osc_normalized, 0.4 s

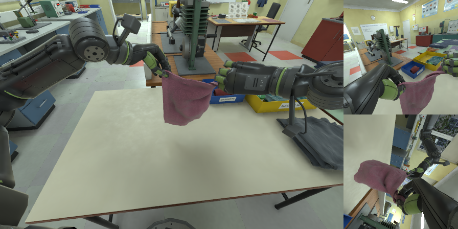R 498 -88 316, 91 20 -35, -22 98 -1, 0, tips 16 45 122, 21 60 125, 4 57 124, -12 53 122, -28 56 109. L 504 104 316, 15 -55 -82, -96 12 -26, 0, tips 17 -44 123, 22 -58 126, 4 -56 125, -12 -52 122, -28 -54 109. Base. Head 10 44. Camera 103 14 527, 71 12 -70, 17 -98 0

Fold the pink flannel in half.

[0.075, 0.014, 0.003, 0.041, -0.085, -0.405, 1.00, 0.000, 0.000, 0.000, 0.000, 0.000, 0.000, 0.000, 0.000, 0.000, 0.000, 0.000, 0.000, 0.000, 0.000, 0.000, 0.071, 0.003, 0.001, 0.000, 0.000, 0.000, 1.00, 0.000, 0.000, 0.000, 0.000, 0.000, 0.000, 0.000, 0.000, 0.000, 0.000, 0.000, 0.000, 0.000, 0.000, 0.000, 0.000, 0.000, 0.000, 0.000, 0.000]
